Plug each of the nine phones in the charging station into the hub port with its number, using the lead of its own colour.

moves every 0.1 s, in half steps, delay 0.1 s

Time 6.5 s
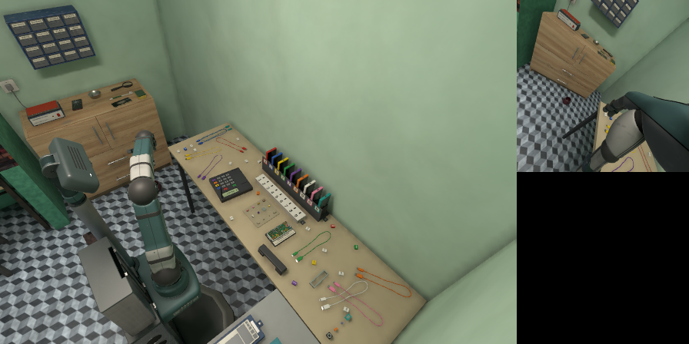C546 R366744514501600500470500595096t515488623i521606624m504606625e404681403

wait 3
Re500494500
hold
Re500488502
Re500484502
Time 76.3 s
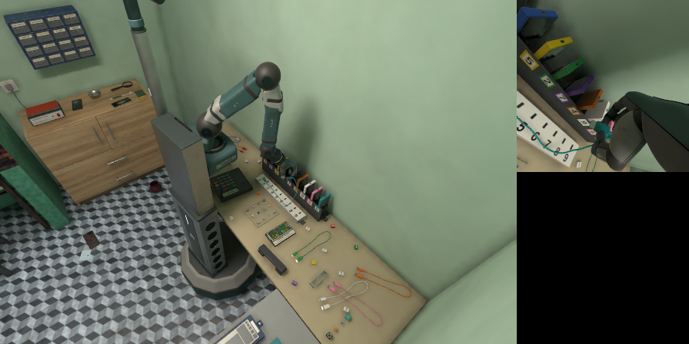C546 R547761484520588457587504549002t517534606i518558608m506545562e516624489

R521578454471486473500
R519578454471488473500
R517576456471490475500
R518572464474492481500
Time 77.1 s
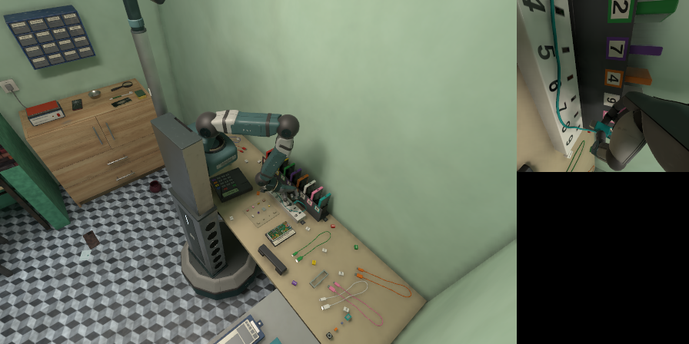C546 R555789470547561437580499559002t517534606i518558608m506545562e533667480

R509530507500498500500
R507518505
R502510504
hold
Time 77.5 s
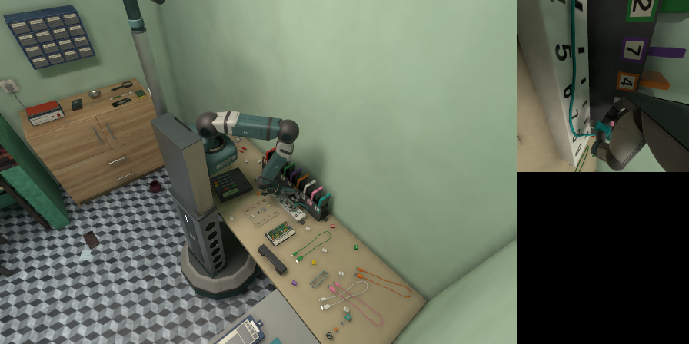C546 R557794471548561437580499560002t517534606i518558608m506545562e534674481

Rt505524483i505479486
hold
hold
hold
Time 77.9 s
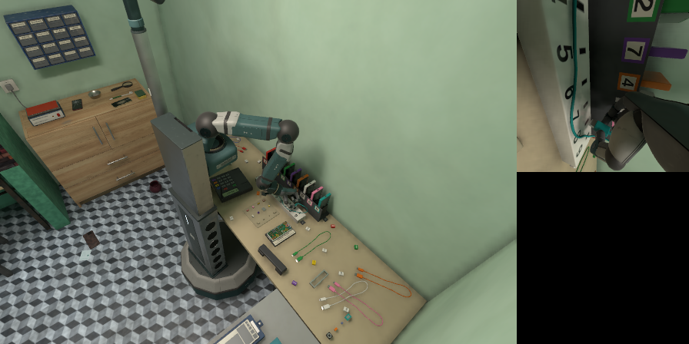C546 R557794471549561437580499561002t519534606i518558608m506545562e534674481

hold
hold
R506504497502502496500t502522485i504480487
R511508493503504492500t502521486i504481488
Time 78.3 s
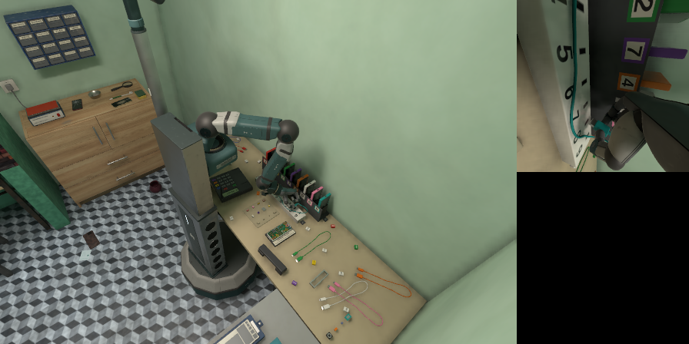C546 R558795471549561437580497560002t519534606i518558608m506545562e534675481

R509508493503504492500t502520487i504482489
R508506495503504494500t501519488i503483490
R502508498
R500506500
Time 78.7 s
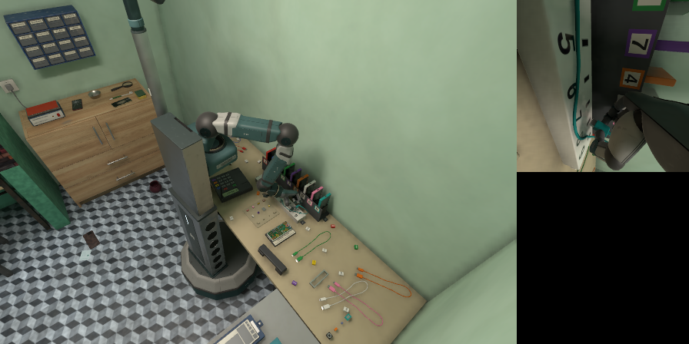C546 R559796470550560438581493558002t519534606i519558608m506545562e534678480

R500504500t502518488i503483490
R498506500t502518489
R494506503i503484490
R490506503
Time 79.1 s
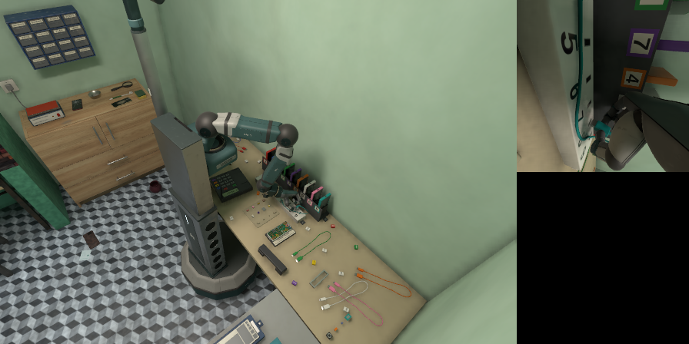C546 R559797470550560438581492558002t518534606i519559608m506545562e534679480

R490506503
R490506503
hold
hold
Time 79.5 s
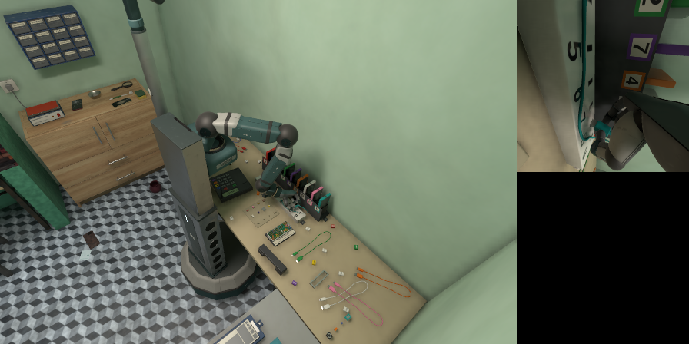C546 R558797470550560438581492558002t518534606i518559608m506545562e534679480

hold
R498504502500500500500
R499504506
R497506508500498502500
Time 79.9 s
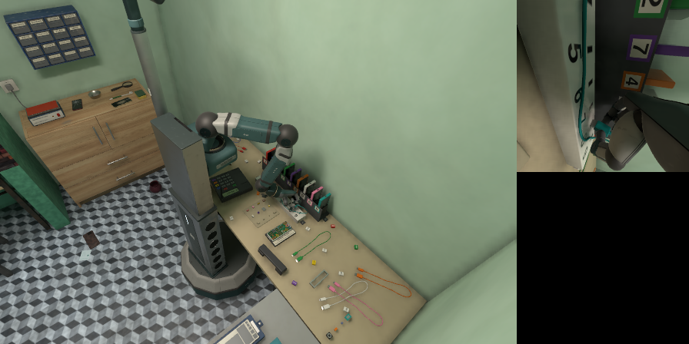C546 R557797471551560438581492558002t518534606i518559608m506545562e534680480

R495506507
R494506505
R496506502500500500500
hold
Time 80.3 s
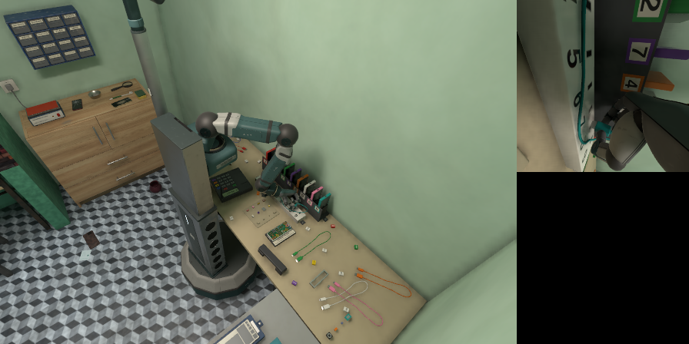C546 R557797472551560439580492559002t517534606i518559608m506545562e534679481

hold
R498496500500500502500
R502490500498500504500
R504490498495498507500
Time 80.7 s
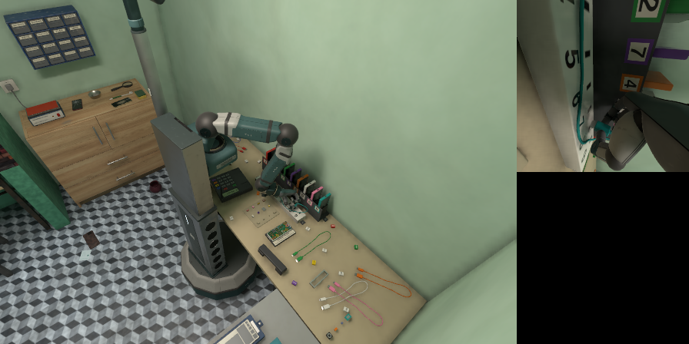C546 R557796472551561439581492559003t518534606i518559608m506545562e534679481

R504492496493496509500
R504496496495498509500
R504498498496498504500
hold
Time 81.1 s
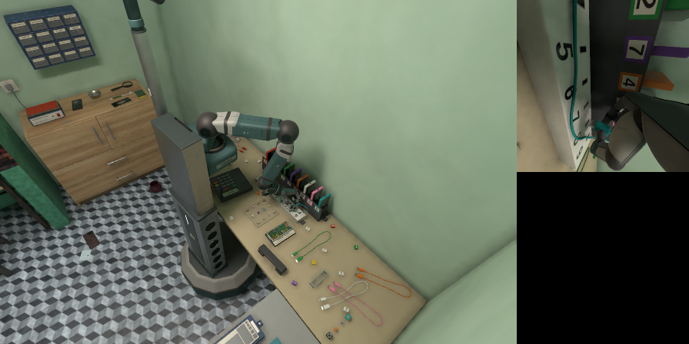C546 R558795471549561437579499561003t518534606i518559608m506545562e534675481

R500500500500500500500
hold
Rt502517490
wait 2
R502502498
R506504495498500502500
R508506495
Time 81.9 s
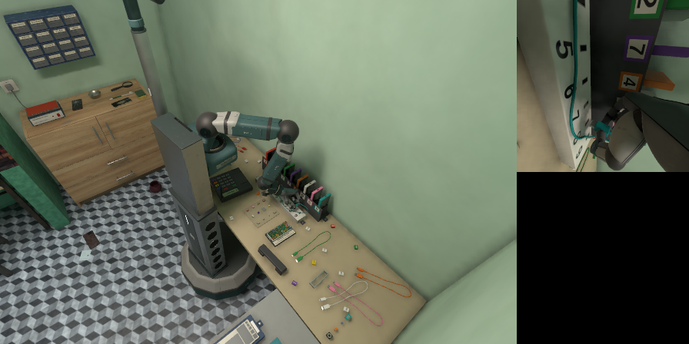C546 R558795471549561437579499561003t518534606i518559608m506545562e534675481

R506506497
R502506498
R500506500
R498504500
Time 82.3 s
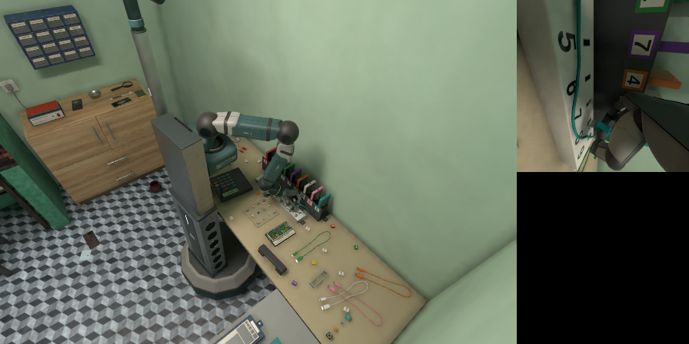C546 R559797470548561437579501561003t518534606i518559608m506545562e534675480

R496504500
R494504503
R492504503
R492504503
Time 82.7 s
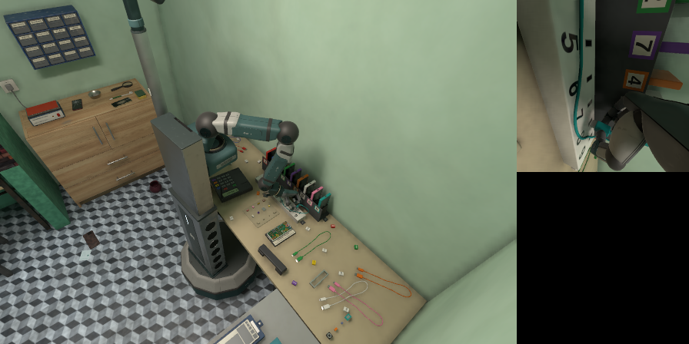C546 R559797470548561437579500561003t518534606i518559608m506545562e534676480

R492504503
hold
hold
hold
